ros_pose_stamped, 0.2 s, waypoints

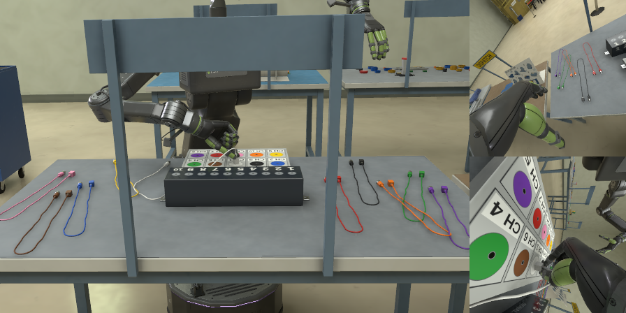R 467 -117 80, 56 52 -64, -67 74 1, 0, tips 15 37 124, 16 57 126, 6 44 74, -10 40 66, -21 39 60. L 405 383 346, 0 0 -100, -100 0 0, 96, tips 15 12 123, 21 -106 124, 4 -106 125, -13 -107 122, -28 -104 102. Base. Camera 1785 -620 530, -89 34 -31, 36 93 -2
right_pose: {position: {x: 0.4671, y: -0.1174, z: 0.0799}, orientation: {x: -0.326, y: 0.845, z: 0.156, w: 0.394}}
right_gripper: {position: 0.0000}
right_thumb: {thumb_x: 0.0147, thumb_y: 0.0366, thumb_z: 0.1243}
right_index: {index_x: 0.0161, index_y: 0.0566, index_z: 0.1259}
right_middle: {middle_x: 0.0064, middle_y: 0.0436, middle_z: 0.0744}
right_ring: {ring_x: -0.0098, ring_y: 0.0403, ring_z: 0.0663}
right_little: {little_x: -0.0212, little_y: 0.0390, little_z: 0.0596}
left_pose: {position: {x: 0.4055, y: 0.3835, z: 0.3455}, orientation: {x: 0.708, y: -0.707, z: 0.000, w: 0.001}}
left_gripper: {position: 0.0960}
left_thumb: {thumb_x: 0.0151, thumb_y: 0.0120, thumb_z: 0.1231}
left_index: {index_x: 0.0211, index_y: -0.1056, index_z: 0.1242}
left_middle: {middle_x: 0.0040, middle_y: -0.1062, middle_z: 0.1253}
left_ring: {ring_x: -0.0125, ring_y: -0.1069, ring_z: 0.1215}
left_little: {little_x: -0.0281, little_y: -0.1044, little_z: 0.1022}
base: {forward: 0.0000, left: 0.0000, turn_left: 0.000}

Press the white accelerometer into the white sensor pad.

right_pose: {position: {x: 0.4683, y: -0.1185, z: 0.0720}, orientation: {x: -0.327, y: 0.845, z: 0.156, w: 0.393}}
right_thumb: {thumb_x: 0.0157, thumb_y: 0.0451, thumb_z: 0.1208}
right_index: {index_x: 0.0181, index_y: 0.0431, index_z: 0.1214}
right_middle: {middle_x: 0.0064, middle_y: 0.0436, middle_z: 0.0724}
right_ring: {ring_x: -0.0098, ring_y: 0.0403, ring_z: 0.0643}
right_little: {little_x: -0.0211, little_y: 0.0390, little_z: 0.0586}
left_pose: {position: {x: 0.4060, y: 0.3832, z: 0.3453}, orientation: {x: 0.707, y: -0.707, z: 0.000, w: 0.001}}
